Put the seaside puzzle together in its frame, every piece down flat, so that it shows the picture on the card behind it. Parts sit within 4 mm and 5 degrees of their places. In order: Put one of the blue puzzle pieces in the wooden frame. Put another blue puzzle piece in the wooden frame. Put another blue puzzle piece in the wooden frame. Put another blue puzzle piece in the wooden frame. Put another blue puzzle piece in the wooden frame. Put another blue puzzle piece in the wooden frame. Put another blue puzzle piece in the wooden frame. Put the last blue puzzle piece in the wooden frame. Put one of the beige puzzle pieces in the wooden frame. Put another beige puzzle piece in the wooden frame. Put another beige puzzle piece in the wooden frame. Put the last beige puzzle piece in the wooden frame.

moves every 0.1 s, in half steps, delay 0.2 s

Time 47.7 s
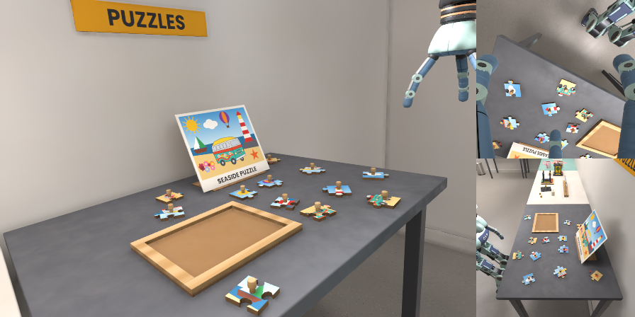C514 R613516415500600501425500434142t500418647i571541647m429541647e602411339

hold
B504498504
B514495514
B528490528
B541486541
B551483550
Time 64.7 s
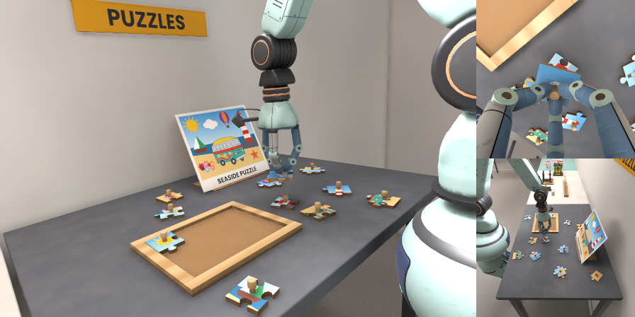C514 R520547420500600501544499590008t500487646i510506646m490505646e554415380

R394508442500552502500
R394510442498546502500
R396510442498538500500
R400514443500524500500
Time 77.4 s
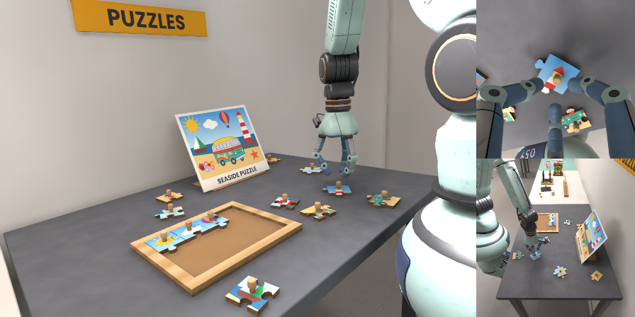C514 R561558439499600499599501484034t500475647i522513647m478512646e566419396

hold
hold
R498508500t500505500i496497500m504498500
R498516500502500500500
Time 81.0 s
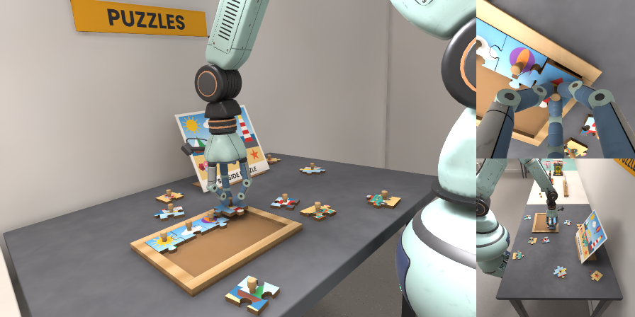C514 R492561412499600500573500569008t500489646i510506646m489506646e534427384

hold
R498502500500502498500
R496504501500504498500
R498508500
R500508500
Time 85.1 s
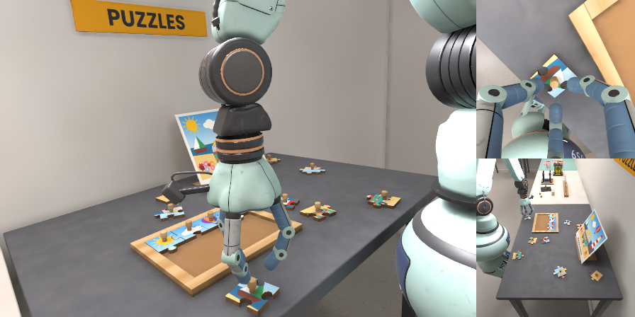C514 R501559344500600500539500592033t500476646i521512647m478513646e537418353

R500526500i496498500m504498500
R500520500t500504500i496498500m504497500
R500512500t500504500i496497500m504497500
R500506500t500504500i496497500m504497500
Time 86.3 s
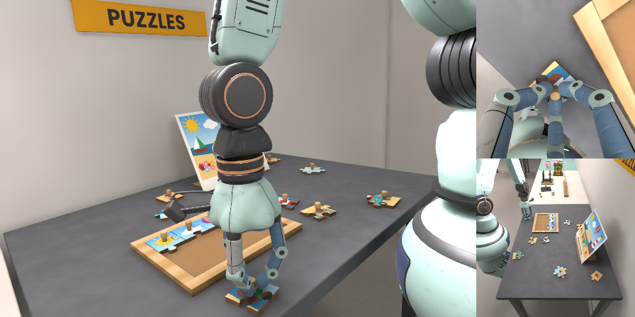C514 R501565343500600500539500592009t500487647i511506647m489506647e531422352

R496442503500484500500
R483440517500464500500i490496495
R465448533498444500500
R453466545498432500500
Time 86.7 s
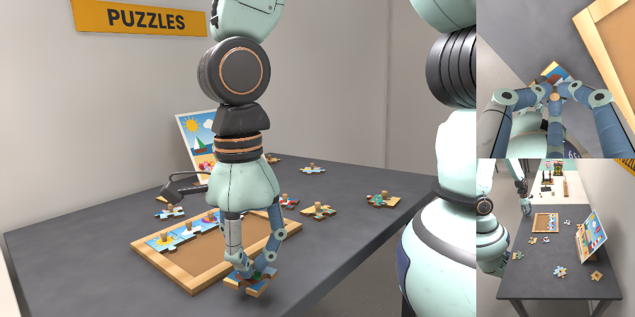C514 R501557344500600500533500594008t500487646i510505646m489505646e539417353

R446486550500428500500
R446496550502426500500
R446498550500424500500
R447500552500426500500
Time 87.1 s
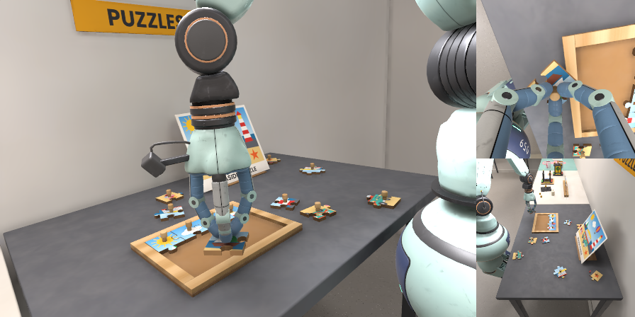C514 R492549353500600499487501599008t500487646i510505646m490506646e542415357

R445504555500428500500
R441510557500430500500
R441520555500438502500
R460538538500460502500
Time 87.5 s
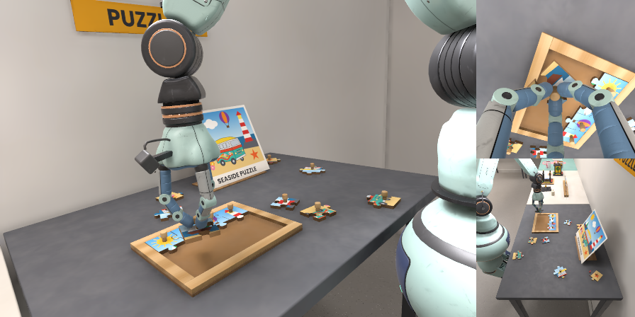C514 R480549364500600500436501577008t500487646i510505646m490506646e535420361

R483552517502480502500
R495544505
R498526500
R500512500
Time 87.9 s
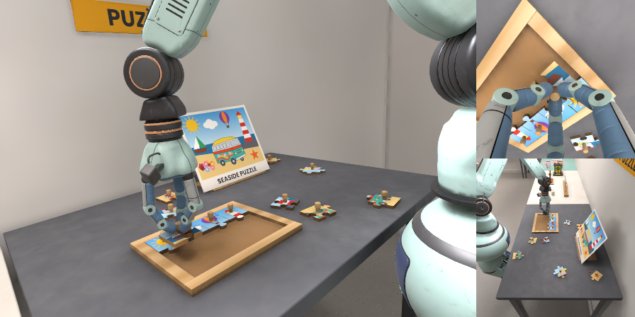C514 R471557373500600500415500553008t500487646i510505646m490506646e526427366

hold
hold
hold
R500502498498502502500
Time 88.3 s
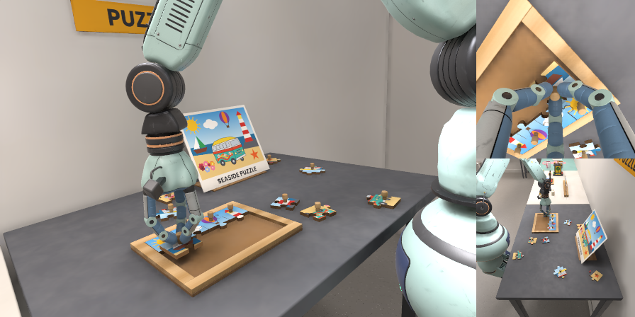C514 R471561373500600501415499553008t500487646i510505646m490506646e524429366

R498504498497504505500
R498506500
R500508500i490495494m509495495
R500510500
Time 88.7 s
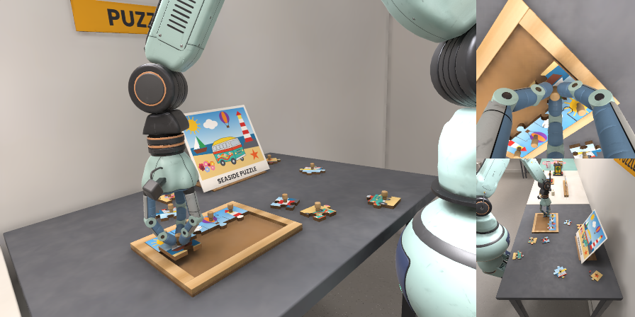C514 R470561373498600499416498554008t500487646i510505646m490506646e524429366

R500512500
R500510500
R500508500
hold
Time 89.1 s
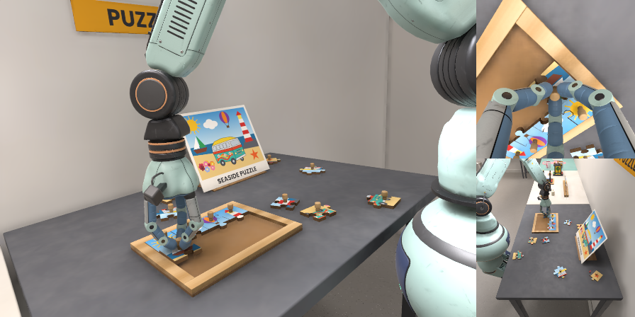C514 R470564373498600499416498554008t500487646i510505646m489506646e523430367

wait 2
R500502500t500505498i493496496m507496497
Rt500502499i497499499m502499499
Rt500499500i501501500m499501500
R500500500t500497500i503502500m497502500
R500496500t500495500i504502500m496502500
R500490500t500488500i512507500m490506500
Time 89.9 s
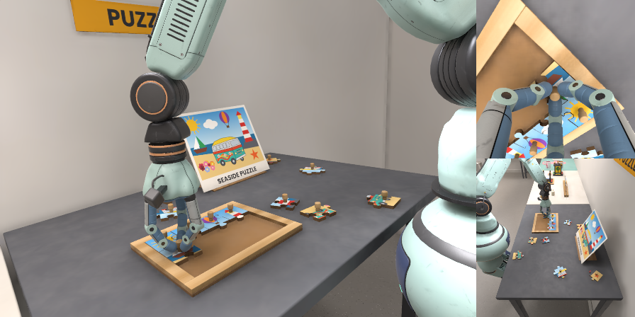C514 R470564373498600499416498554010t500486646i511506646m488506646e522431367

R502474500t500491500i510506500
R505462505i507505500
R521460527t500498501m497502501
R538462550
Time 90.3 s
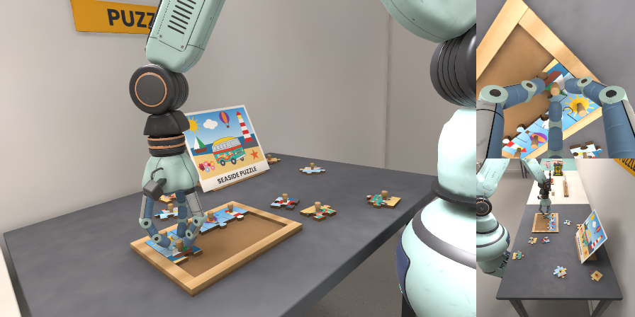C514 R470560373497600499416498554031t500476646i520511646m480511646e524429366

R552472574
R564484586500502498500
R569492591
R568494593500502500500
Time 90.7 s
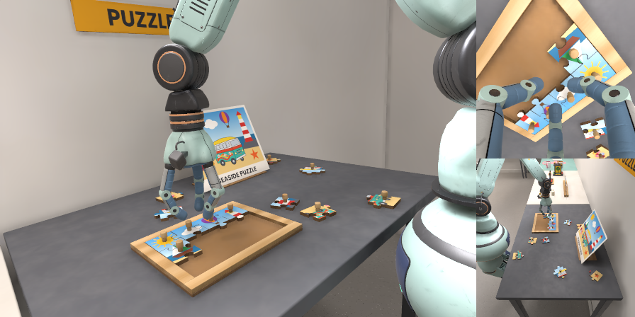C514 R480553385497600499416498554035t500475647i522513646m478513647e532423370

R568494593
R570494593502502498500
R570496593502504498500
R570496593502504498500
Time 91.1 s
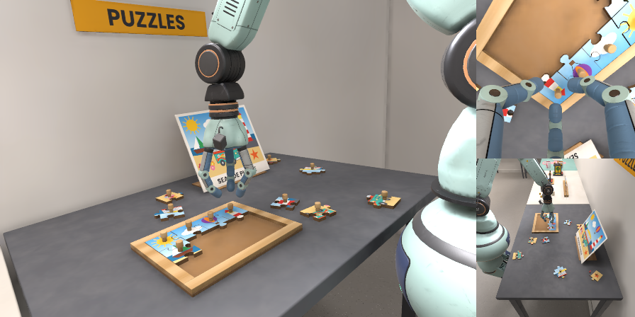C514 R495552406497600498417499555035t500475647i522513646m478513647e541420377

R570498595
R568498595502502498500
R568500593502504498500
R570502593
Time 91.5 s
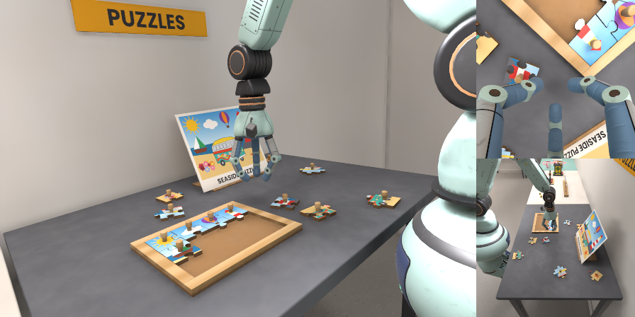C514 R510551426498600499418499557035t500475647i522513646m478513647e547420385

R570504593502502498500
R568504593502502498500
R566504594502502498500
R568506593502504498500
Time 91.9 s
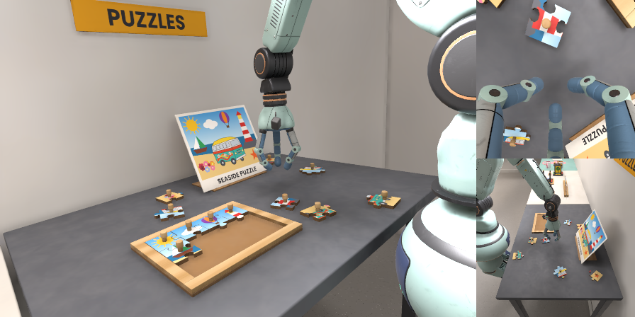C514 R525551447499600499419500559035t500475647i522513646m478513647e552423395

R570506595
R570508595
R567508591
R562510586
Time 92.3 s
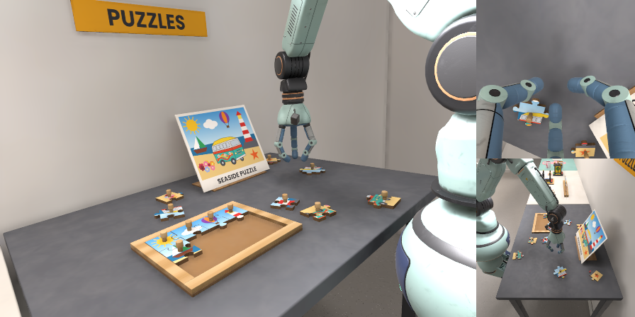C514 R541553468500600499420500560035t500475647i522513646m478513647e557428407

R554514575502502500500
R543520557
R525522534
R509520515
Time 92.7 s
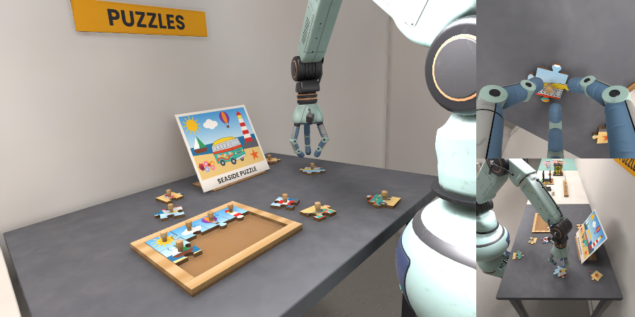C514 R554555485500600499421500561035t500475647i522513646m478513647e563436418

R503512504
hold
hold
hold
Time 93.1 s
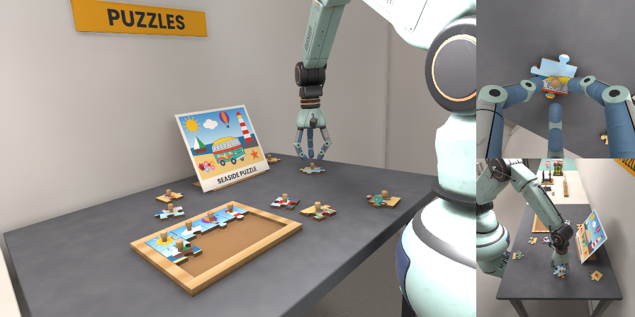C514 R556559488500600500421500561035t500475647i522513646m478513647e565441422

R498508500t500506500i497498501m505497500
R498518500
R500524500t500506500i496498501m505497500
R500524500t500506500i495497500m505497500
R500520498t500506500i494497500m505497500
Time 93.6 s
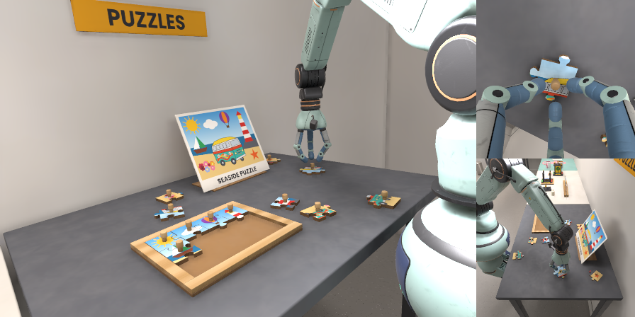C514 R556561488500600500421500561028t500479647i520512647m481511647e565442423

R500514498t500506500i494496500m505497500
R500508500t500506499i494497499m505497499
Ri494496499m505497499
Rt500504498i495497497m505497497
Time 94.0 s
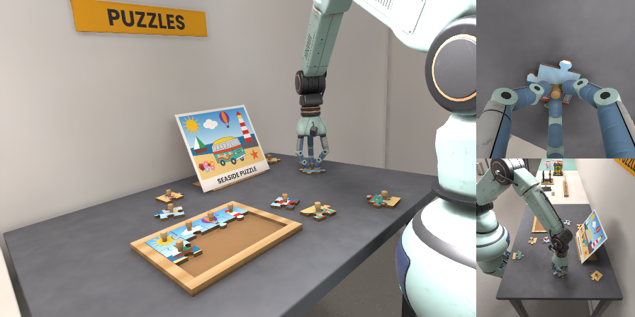C514 R556565488500600500421500561015t500486647i514509647m486508647e564444424

R500498500t500506497i492495495m509495495
R500490500t500509495i489494493m511494493
R500480500t500508496
R500462500
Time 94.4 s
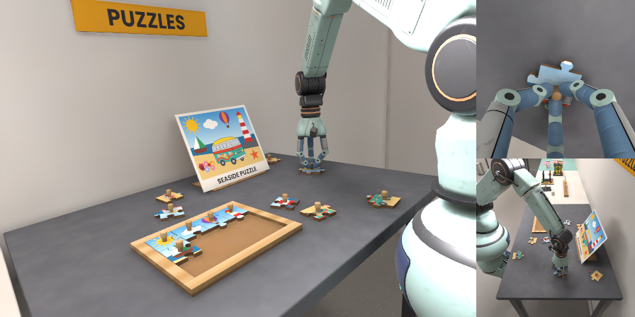C514 R556565488500600500421500561009t500489646i511506647m489506646e564444425

R497446496m510495495
R484440477500504500500
R467444453500512500500
R451462430500524498500
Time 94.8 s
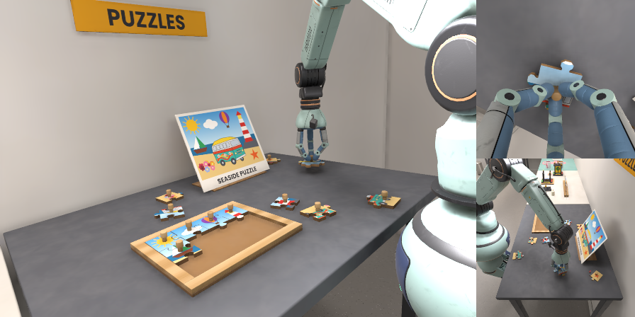C514 R556558488500600500421500561008t500489646i511506646m489506646e565440421

R440480415498536498500
R434490408498546500500
R434492408498552500500
R437494410498558500500
